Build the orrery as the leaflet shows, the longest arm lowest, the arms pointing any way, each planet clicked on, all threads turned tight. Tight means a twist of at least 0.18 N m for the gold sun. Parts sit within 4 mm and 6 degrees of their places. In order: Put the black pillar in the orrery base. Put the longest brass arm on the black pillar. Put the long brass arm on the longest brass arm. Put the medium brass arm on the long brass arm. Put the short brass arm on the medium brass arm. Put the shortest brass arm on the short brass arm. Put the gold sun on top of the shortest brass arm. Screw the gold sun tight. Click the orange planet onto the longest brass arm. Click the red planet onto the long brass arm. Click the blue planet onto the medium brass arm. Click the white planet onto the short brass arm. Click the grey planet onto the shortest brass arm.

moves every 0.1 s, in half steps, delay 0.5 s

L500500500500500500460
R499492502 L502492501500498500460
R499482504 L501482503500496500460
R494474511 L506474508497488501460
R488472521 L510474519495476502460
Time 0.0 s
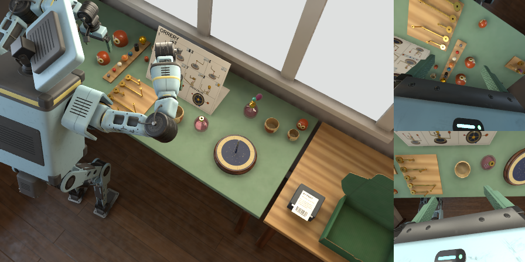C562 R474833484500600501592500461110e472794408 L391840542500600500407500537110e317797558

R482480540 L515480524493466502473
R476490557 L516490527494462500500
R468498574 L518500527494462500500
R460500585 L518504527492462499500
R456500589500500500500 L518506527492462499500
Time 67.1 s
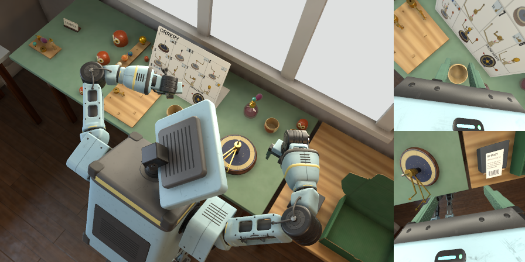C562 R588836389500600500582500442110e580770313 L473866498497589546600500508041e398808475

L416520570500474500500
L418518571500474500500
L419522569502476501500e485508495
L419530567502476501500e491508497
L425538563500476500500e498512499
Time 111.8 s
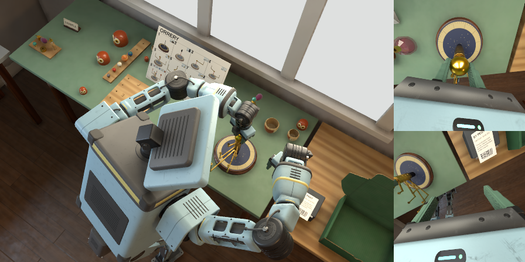C562 R586836375500600500564500423110e558770304 L553864433500600500548500412040e485814469

L504500501501610498500
L504500501501610498500
L502500501501610498500
L502500501501612498500
L502500501501612498500
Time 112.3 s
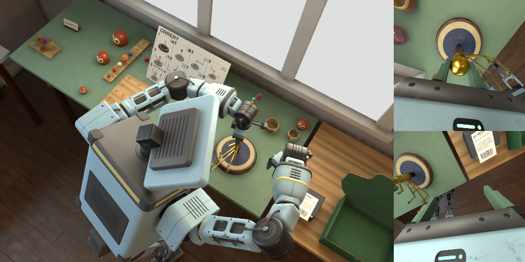C562 R586836375500600500564500423110e558770304 L553864433499600500451500413040e486815469

L502500501501610498500
L502500501501610498500
L502500501501610498500
L502500501501610498500
L502500501500610500500
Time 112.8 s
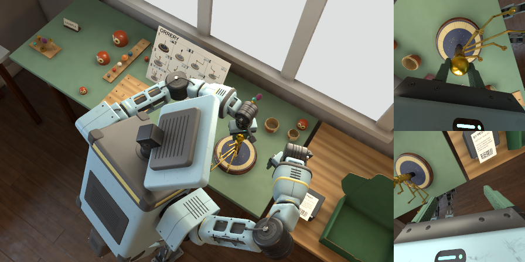C562 R586836375500600500564500423110e558770304 L553864433500600500400500497040e486816469

L502500501500610500500
L502500501500610500500
L502500501500610500500
L502500501500586500500
L502500501500544500500
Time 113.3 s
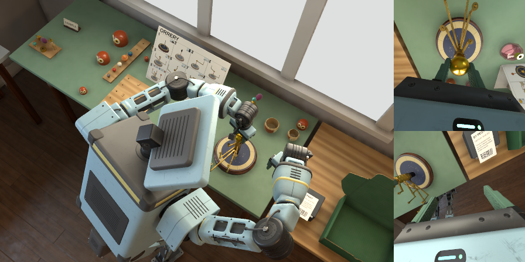C562 R586836375500600500564500423110e558770304 L553864433500600500445500584040e486816469

hold
hold
L502500501500498500513
hold
hold
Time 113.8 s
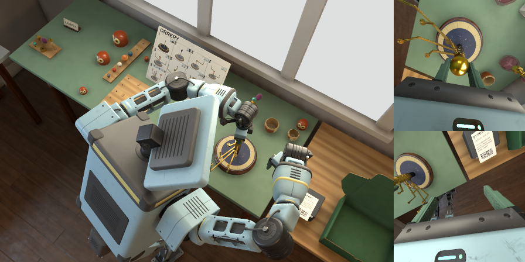C562 R586836375500600500564500423110e558770304 L553864433500600500530500595040e486816469

L500500500500500500500
L498500499500492500500
L500500500500454500500
L500500500500414500500
L500500500500394500500
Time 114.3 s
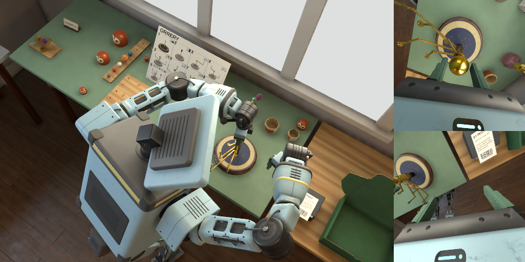C562 R586836375500600500564500423110e558770304 L553864433500600500532500595053e486816469

L500500500500390500500
L500500500498390499500
L500500500498390499500
L499500502500390500500
L500500500500390500500
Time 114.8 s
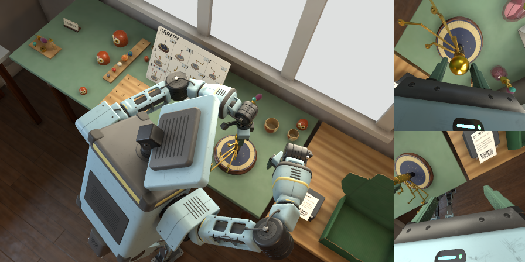C562 R586836375500600500564500423110e558770304 L553864433500600500490500600053e486816469

L500500500500390500500
L500500500498390499500
L500500500498390499500
L500500500500390500500
L500500500500390500500
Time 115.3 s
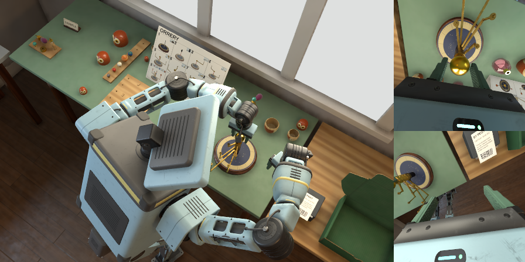C562 R586836375500600500564500423110e558770304 L553864433500600500410500543053e486816469

L500500500500390500500
L500500500500390500500
L500500500498390499500
L500500500498390499500
L500500500500388500500e501490498
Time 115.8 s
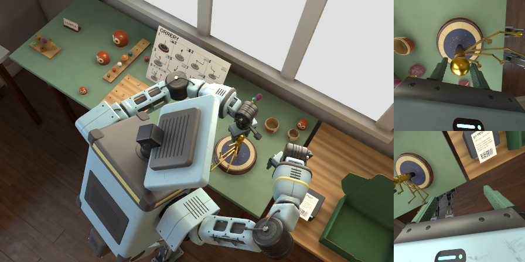C562 R586836375500600500564500423110e558770304 L553864433500600500416500446053e486816470

L500500500500388500500
L500500500500390500500
L500502500500390500500
L500500500500390500500
L500500500498390499500
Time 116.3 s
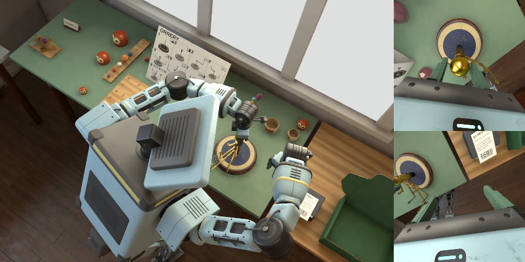C562 R586836375500600500564500423110e558770304 L553864433500600500502500400053e485816470

L500500500498390499500
L500500500500390500500
L500498500500390500500
L500498500498390499500
L500500500498398499500
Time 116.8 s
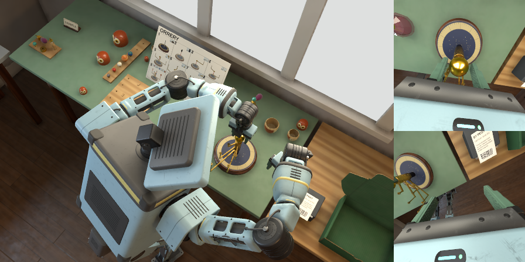C562 R586836375500600500564500423110e558770304 L553864433500600501587500450053e485814469

L500502500499434502500
hold
hold
L500500500500500500460
L500498500500500500460
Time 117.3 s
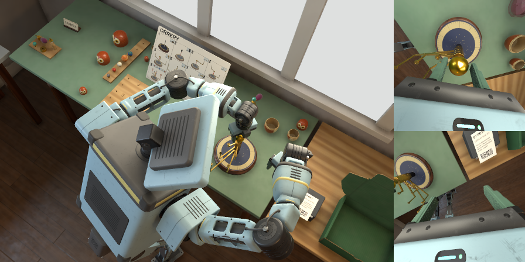C562 R586836375500600500564500423110e558770304 L553864433501600500588499547053e485813470

L500500500500500500460
L501498503501500498460
L501498503501508498500
L501500503501546498500
L501500503501586498500
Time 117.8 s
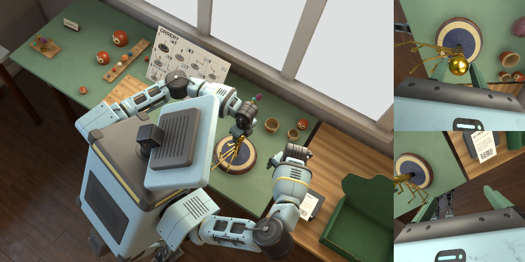C562 R586836375500600500564500423110e558770304 L553864433500600500577500564044e485813469

L501500503501606498500
L501500503501612498500
L501500503501612498500
L503500503501610498500
L504500501501612498500
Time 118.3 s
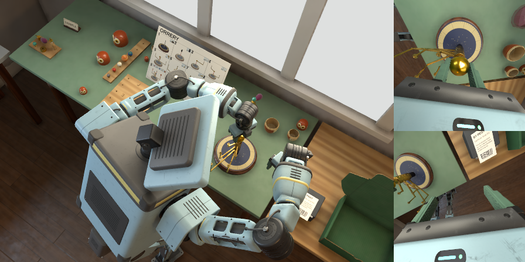C562 R586836375500600500564500423110e558770304 L553864433500600500590500545041e485814469

L504500501501612498500
L504500501501612498500
L504500501501612498500
L504500501501610498500
L504500501501610498500
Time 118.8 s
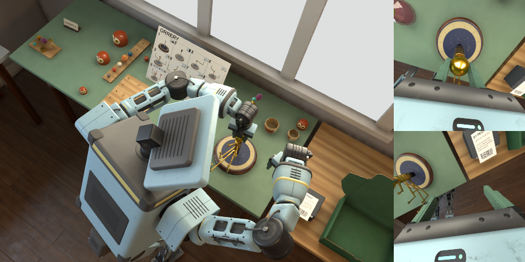C562 R586836375500600500564500423110e558770304 L553864433499600500585501448041e485814469

L504500501500612500500
L504500501500612500500
L504500501501612498500
L504500501501612498500
L504500501500612500500
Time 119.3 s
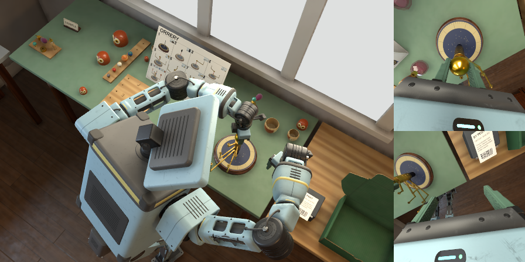C562 R586836375500600500564500423110e558770304 L553864433500600500500500400041e485815469

L502500501500612500500
L502500501500612500500
L502500501500612500500
L502500501500610500500
L502500501500610500500
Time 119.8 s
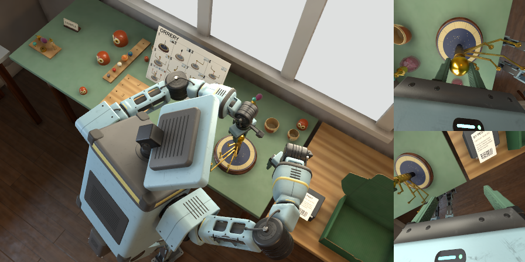C562 R586836375500600500564500423110e558770304 L553864433500600500414500448041e485816469

L502500501500610500500
L502500501500610500500
L502500501501610498500
L502500501501610498500
L502500501500610500500
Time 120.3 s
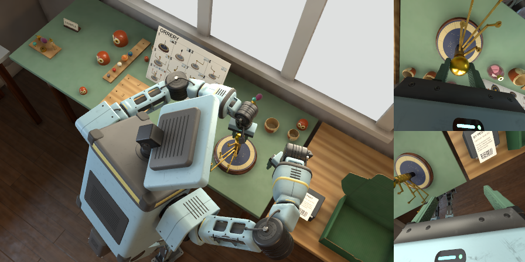C562 R586836375500600500564500423110e558770304 L553864433500600500411500546041e486816470

L502500501502604501500
L502500501500566500500
L502500501500524500500
hold
hold
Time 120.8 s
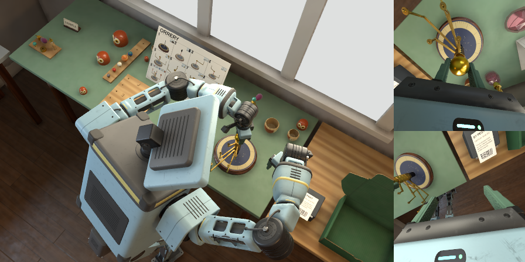C562 R586836375500600500564500423110e558770304 L553864433500600500493500600041e485816470

L501500503500500500513
hold
L500500500
hold
L500500500500474500500
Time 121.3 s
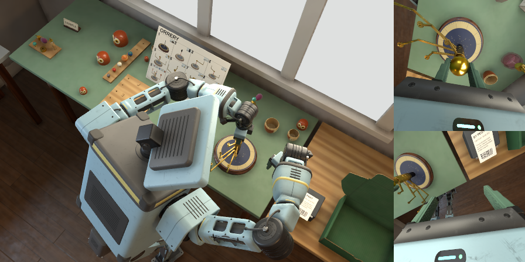C562 R586836375500600500564500423110e558770304 L553864433500600500533500595041e486817469

L500500500500432500500
L500500500500400500500
L500500500500390500500
L500500500500390500500
L500500500500390500500
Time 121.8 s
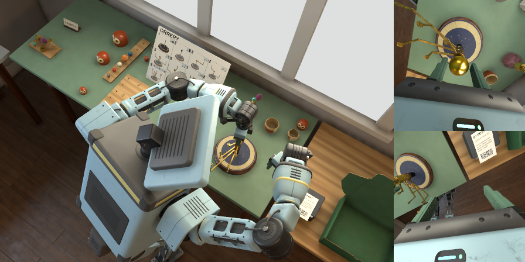C562 R586836375500600500564500423110e558770304 L553864433500600500531500595054e486817469

L500500500500390500500
L500500500500390500500
L500500500498390499500
L500500500498390499500
L500500500500390500500
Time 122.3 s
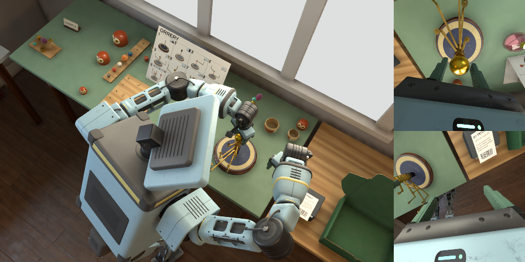C562 R586836375500600500564500423110e558770304 L553864433500600500451500587054e486816469

L500500500500390500500
L500500500500390500500
L500500500500390500500
L500500500500390500500
L500500500498390499500
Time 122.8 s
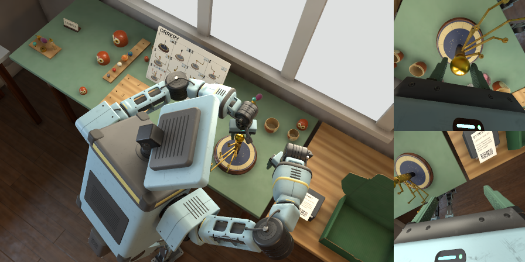C562 R586836375500600500564500423110e558770304 L553864433500600500400500494054e485816470

L500500500498390499500
L500500500500388500500
L500500500500390500500e500490500
L500500500500390500500
L500498500500390500500
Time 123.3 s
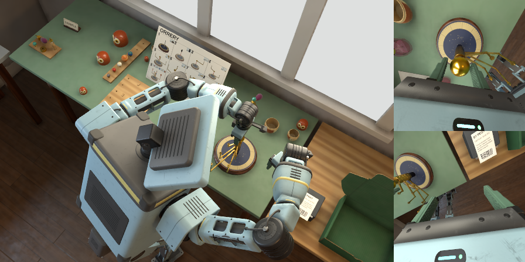C562 R586836375500600500564500423110e558770304 L553865433500600500453500412054e486816469

L500500500500390500500
L500500500500390500500
L500500500498390499500
L500500500498390499500
L500500500500390500500
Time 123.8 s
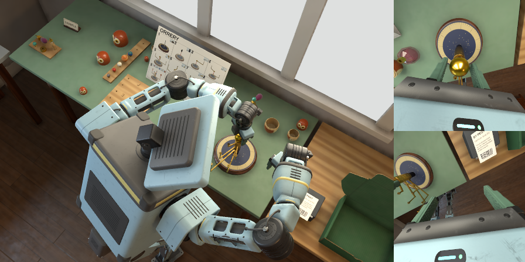C562 R586836375500600500564500423110e558770304 L553864433500600500551500414054e485815470

L500500500500390500500
L500500500500390500500
L500500500497414501500
L500500500498456499500
L500500500500488500500
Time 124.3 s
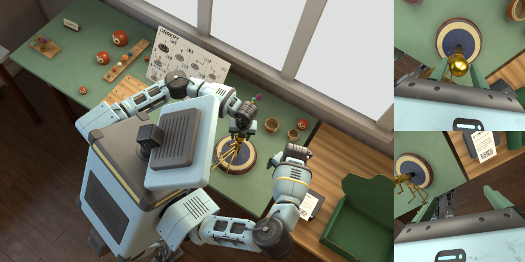C562 R586836375500600500564500423110e558770304 L553864433501600500600499498054e485814470

hold
L501500498500502500460
L500500500500500500460
L500500500500500500460
L501500503500500500490
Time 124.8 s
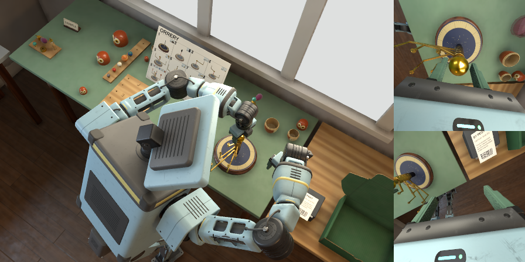C562 R586836375500600500564500423110e558770304 L553864433501600500577500564054e485814470

L501500503500524500490
L501500503500568500490
L501500503500600500500
L501500503502610501500
L501500503503612499500
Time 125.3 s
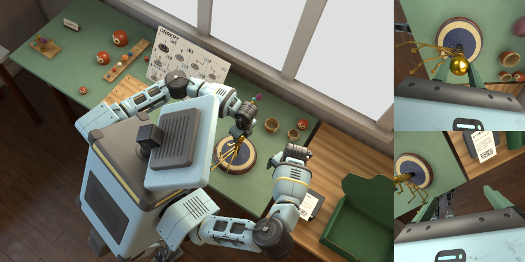C562 R586836375500600500564500423110e558770304 L553864433500600500577500563041e485814470

L501500503500612500500
L503500503500610500500
L503500503501610498500
L503500503501612498500
L503500503501612498500
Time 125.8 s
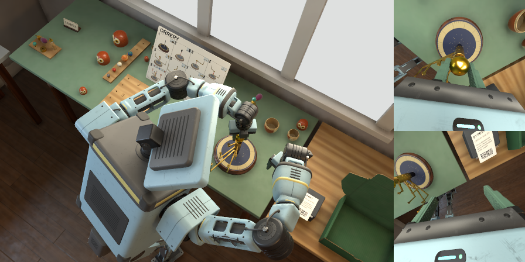C562 R586836375500600500564500423110e558770304 L553864433500600500600500496041e485814470

L504500501501612498500
L504500501501612498500
L504500501501612498500
L504500501501612498500
L504500501501610498500
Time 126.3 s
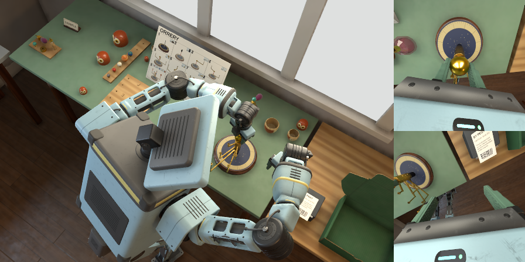C562 R586836375500600500564500423110e558770304 L553864433500600500548500412041e485815470

L504500501501610498500
L504500501501612498500
L504500499501612498500
L504500499501612498500
L503500499501612498500
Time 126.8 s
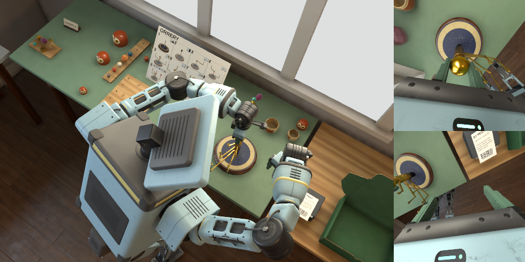C562 R586836375500600500564500423110e558770304 L553865433500600500451500413041e485816470

L503500499501612498500
L503500499501612498500
L503500499501612498500
L502500501501610498500
L502500501500610500500
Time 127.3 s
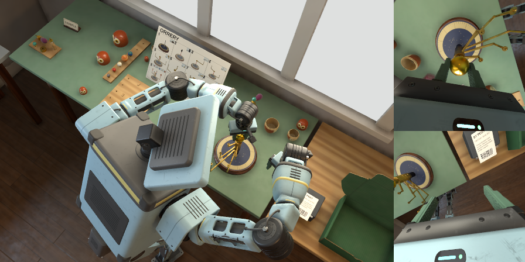C562 R586836375500600500564500423110e558770304 L553865433499600500400499497041e486816469

L502500501500610500500
L502500501500610500500
L502500501500610500500
L502500501500586500500
L502500501500544500500
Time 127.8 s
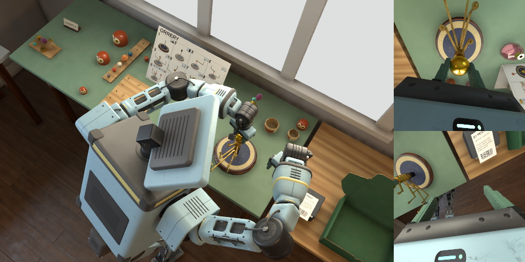C562 R586836375500600500564500423110e558770304 L553865433500600501437499578041e486816469

hold
hold
L501500503500498500513
hold
hold
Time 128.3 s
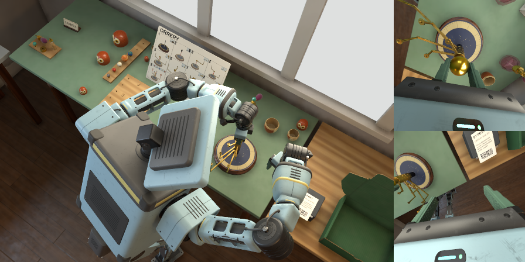C562 R586836375500600500564500423110e558770304 L553865433500600500531500595041e486817469

hold
L498500499500492500500
L498500499500454500500
L500500500500414500500
L500500500500394500500
